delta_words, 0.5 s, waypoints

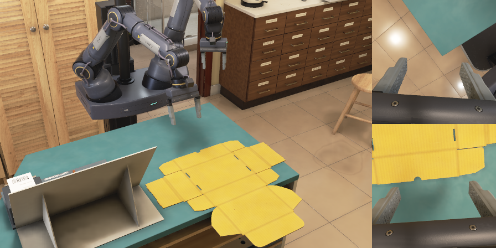R 14 840 1341, 16 94 -30, -87 0 -49, 97. L 134 787 1684, 7 100 -5, -98 8 17, 75. Base. Camera 1884, 1 54 84, 100 -2 0

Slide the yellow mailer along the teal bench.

R right 67 down 81 near 73 tipnear 9 ccw 1 tipright 5 open 1 L left 72 down 51 near 3 tipnear 1 cw 24 tipright 3 close 12
